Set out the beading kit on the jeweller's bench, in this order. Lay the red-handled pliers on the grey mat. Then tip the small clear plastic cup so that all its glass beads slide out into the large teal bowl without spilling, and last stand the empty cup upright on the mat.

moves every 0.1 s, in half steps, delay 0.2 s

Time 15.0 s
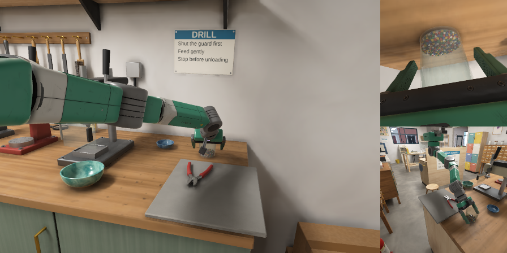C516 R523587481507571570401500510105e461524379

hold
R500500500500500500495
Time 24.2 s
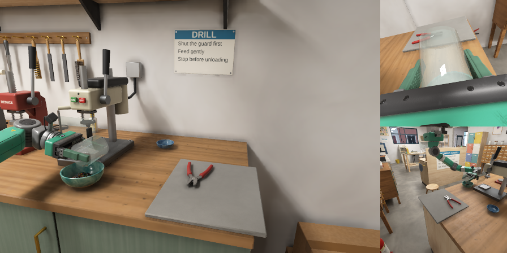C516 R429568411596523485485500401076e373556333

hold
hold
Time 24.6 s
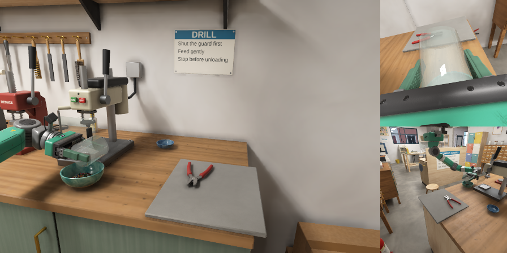C516 R428568411596523485485500401076e373557333

R522492495501502506500
R543486488502504514500
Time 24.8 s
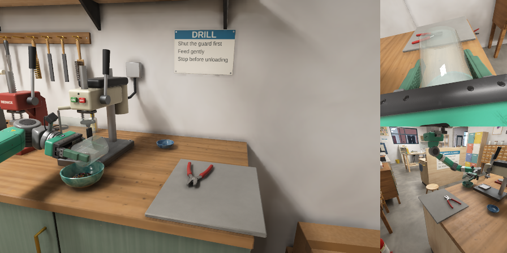C516 R429568411596523485485500401076e373557333

R556488479504508524500
R554494474506510533500
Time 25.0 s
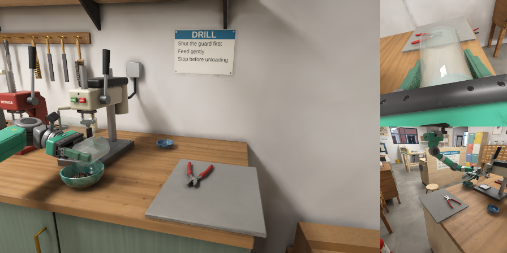C516 R432567410595527484484500401076e373556333

R553498468508510538500e478468505
R551500467509510540500
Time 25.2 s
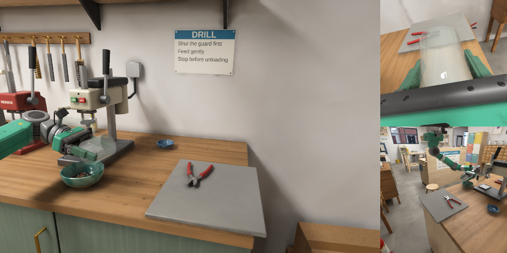C516 R438566408591537482481500402076e372555333

R549504463509512540500
R549506463508512538500
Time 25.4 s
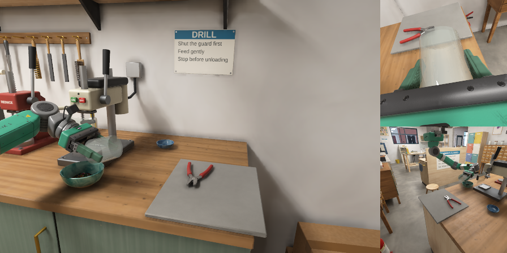C516 R443566404585550480477500403076e369551334

R549506463510512537500
R547508462512512536500
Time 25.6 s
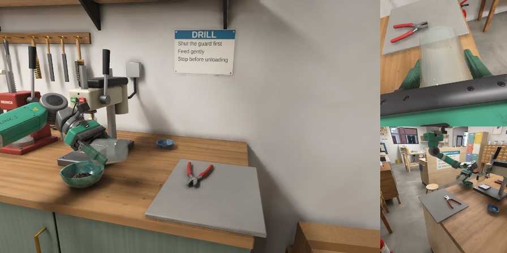C516 R448567401576561479473500404076e368548336

R544508461513512538500
R544508461513512538500e497452538
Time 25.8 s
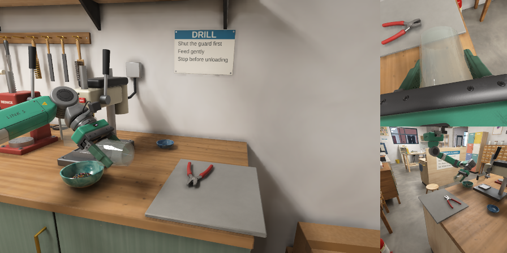C516 R452568397567571478469500405076e368544338

R547508462514512537500e503448547
R546508466514512536500
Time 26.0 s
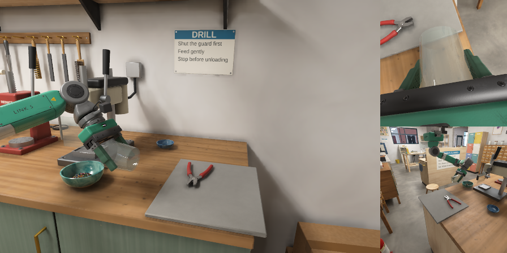C516 R457569393556580479466500406076e368540342

R547508468514512536500
R550508474516510537500
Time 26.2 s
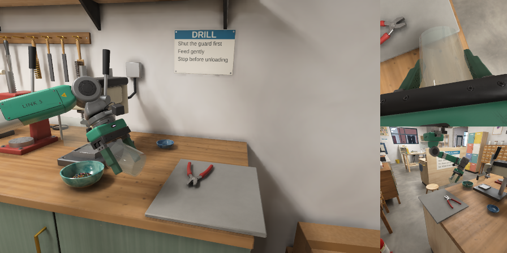C516 R460569390548586481463500407076e368537344

R553508477516510537500
R554506483516512537500
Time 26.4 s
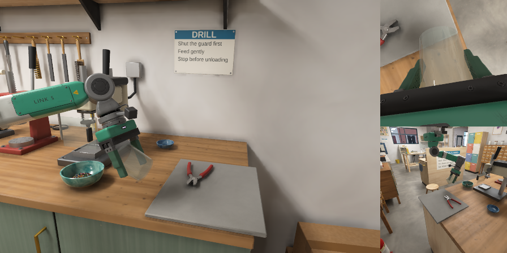C516 R466570387533593485459500409076e372530354

R556504488518512536500
R557504495520512535500
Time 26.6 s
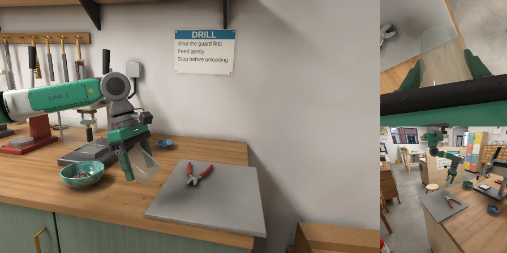C516 R470571385524596488456500410076e375528357

R558504498520512535500
R558502503519512533500e609452568
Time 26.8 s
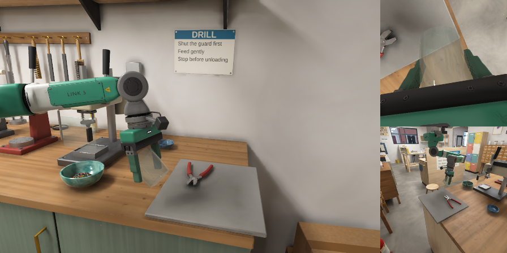C516 R475572384512599494453500412076e382523365

R558502507521510532500e618450559
R558502512522512534500
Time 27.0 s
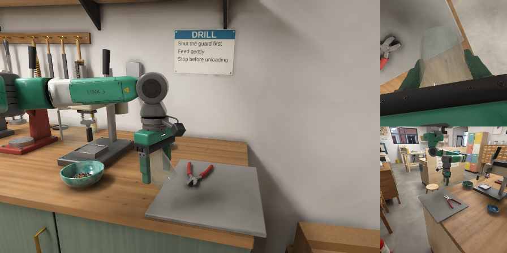C516 R482572384497600501448500414076e398517376

R557502516522512534500
R558500518523512532500e627452529
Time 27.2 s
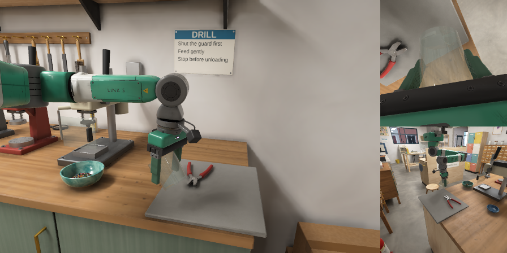C516 R488572385486599509445500416076e410512381

R557502521525512531500
R557502521525512531500
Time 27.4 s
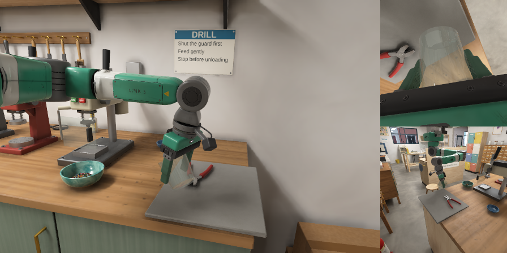C516 R494573387476595517442500419076e422508384

R558506518523512532500e634444497
R558508518525512531500e639440487
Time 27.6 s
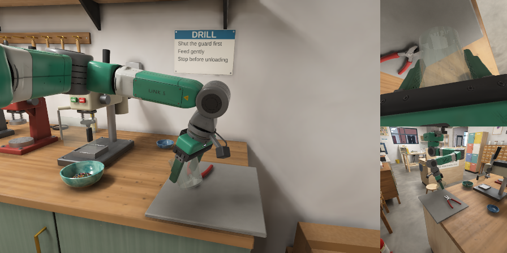C516 R498573388469592524439500421076e428505385

R558512518526512530500e640452475
R555522515526510528500e629488469
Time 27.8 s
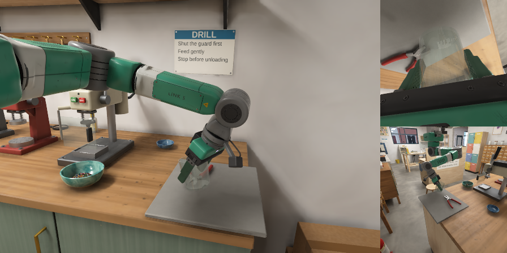C516 R505574391458584535435500424076e448498384

R550536509520508520500e601510471
R542548506512506512500
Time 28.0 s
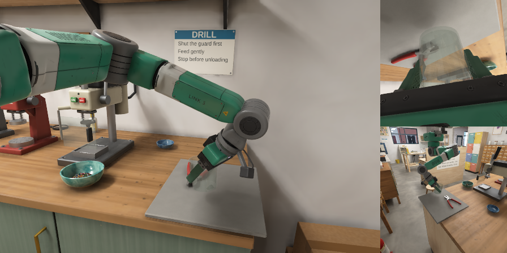C516 R511575392451576544433500426076e461496381

R527546501
R514532498
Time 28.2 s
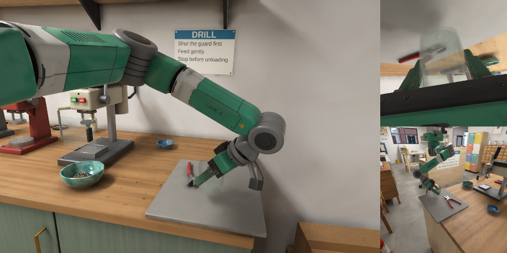C516 R515580393449571548432500427076e469499378

R505518498
hold
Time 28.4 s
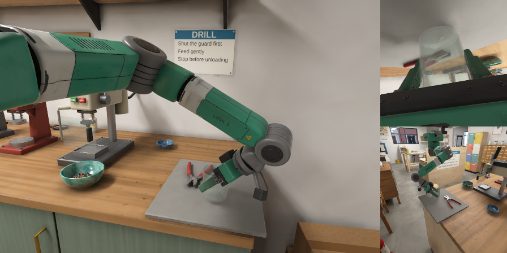C516 R517583393448570549431500427076e472502377

hold
hold
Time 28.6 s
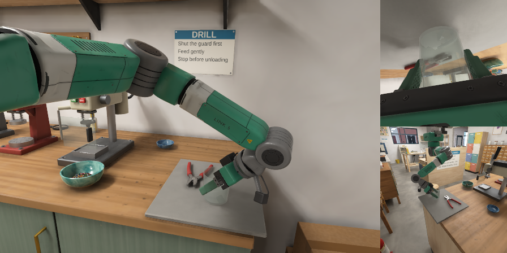C516 R517584393449570549431500428076e472502377

R498502501500500500534
hold
R500500500
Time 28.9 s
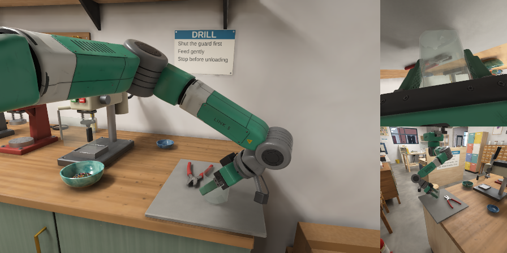C516 R517584393449571549431500428078e472502377

hold
R508490492
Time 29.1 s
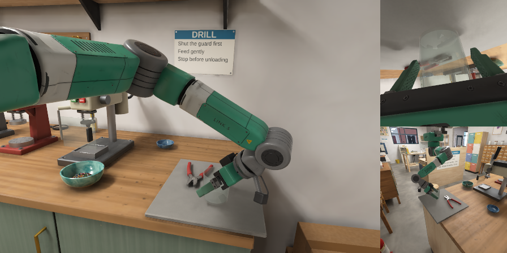C516 R517584393449570549431500428110e472502377

R519474483
R530448474e519468489
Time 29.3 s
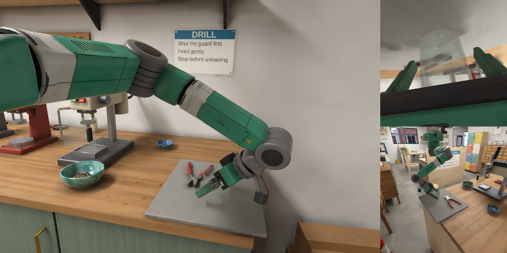C516 R517584393449570549431500428110e472502377

R535426469e529436481
R533412470e532410473
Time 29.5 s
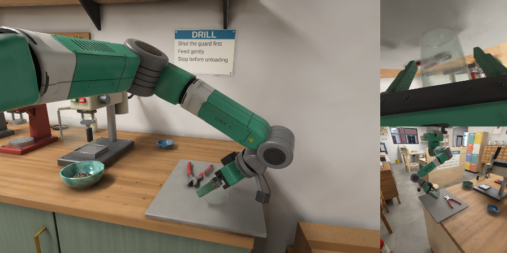C516 R519581391449571549431500428110e474500376

R528404474e525410472
R520412480e513432479
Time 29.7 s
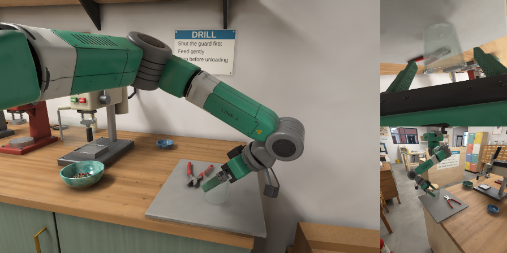C516 R522573388449571549431500428110e477492374

R513430485e504452485
R509454491
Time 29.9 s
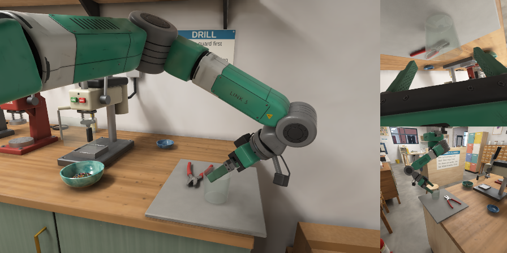C516 R525566386449571549431500428110e478487372

hold
hold
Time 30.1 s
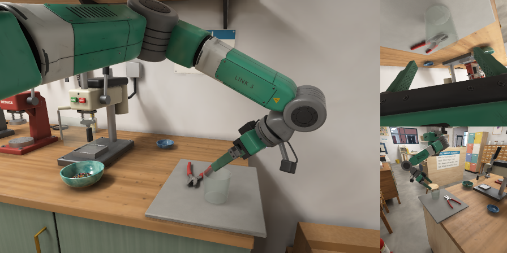C516 R526559384449571549431500428110e478482371

hold
R500500500
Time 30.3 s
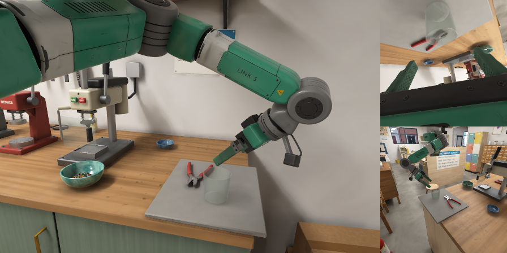C516 R527556383449571549431500428110e479481370

hold
hold
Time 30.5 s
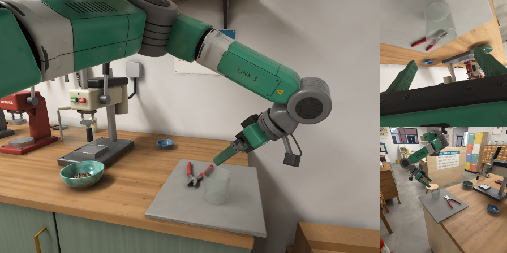C516 R527556383449571549431500428110e479481370

hold
hold
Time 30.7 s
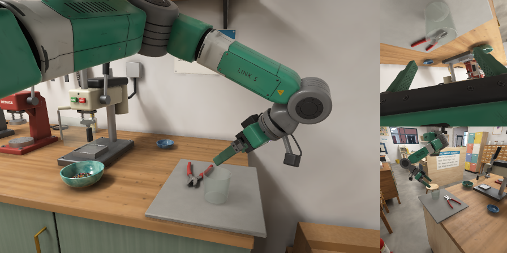C516 R527556383449571549431500428110e479481370

hold
hold
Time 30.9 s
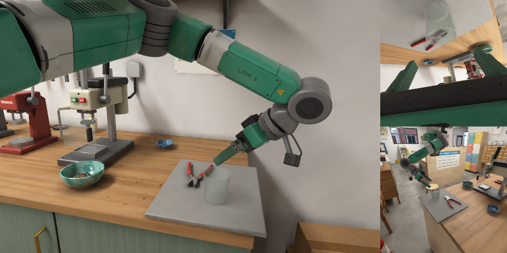C516 R527556383449570549431500428110e479481370

hold
hold
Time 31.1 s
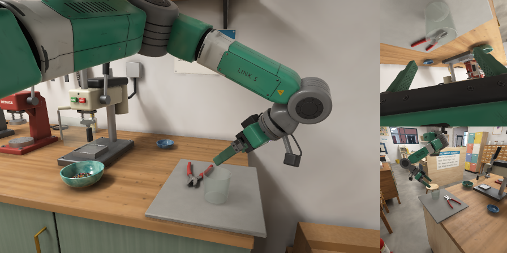C516 R527556383449570549431500428110e479481370

done
